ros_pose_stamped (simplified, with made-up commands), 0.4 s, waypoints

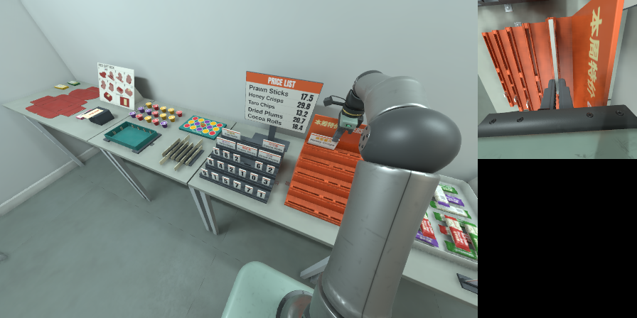R 639 33 262, 8 0 -100, 100 0 8, 5. Base. Camera 5 183 684, 62 29 -73, 42 -91 0
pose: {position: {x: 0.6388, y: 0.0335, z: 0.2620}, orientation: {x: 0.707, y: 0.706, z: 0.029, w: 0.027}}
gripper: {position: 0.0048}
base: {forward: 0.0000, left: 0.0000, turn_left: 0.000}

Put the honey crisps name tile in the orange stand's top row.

pose: {position: {x: 0.6389, y: 0.0328, z: 0.2456}, orientation: {x: 0.707, y: 0.706, z: 0.028, w: 0.027}}
gripper: {position: 0.0000}
base: {forward: 0.0000, left: -0.0001, turn_left: 0.000}
